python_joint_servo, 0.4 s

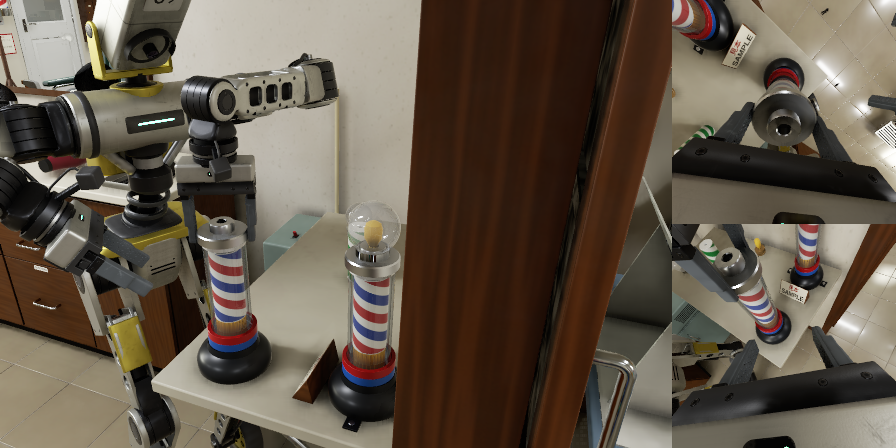R joints 112 70 -112 112 -56 49 -42, 446 -189 1037, 24 66 -71, 94 -34 1, 76. L joints 105 3 -92 76 -75 93 36, 439 -51 1051, 0 0 -100, -60 -80 0, 79. Torso joints 409. Base. Camera 1098 -396 1399, -68 60 -42, 66 75 0
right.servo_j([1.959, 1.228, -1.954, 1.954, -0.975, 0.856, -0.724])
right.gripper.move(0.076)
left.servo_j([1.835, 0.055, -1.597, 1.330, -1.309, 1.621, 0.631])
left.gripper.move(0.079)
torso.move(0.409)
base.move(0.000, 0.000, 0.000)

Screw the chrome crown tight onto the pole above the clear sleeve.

right.servo_j([1.959, 1.228, -1.954, 1.955, -0.976, 0.855, -0.723])
left.servo_j([1.807, 0.064, -1.560, 1.341, -1.342, 1.643, -0.295])
left.gripper.move(0.073)
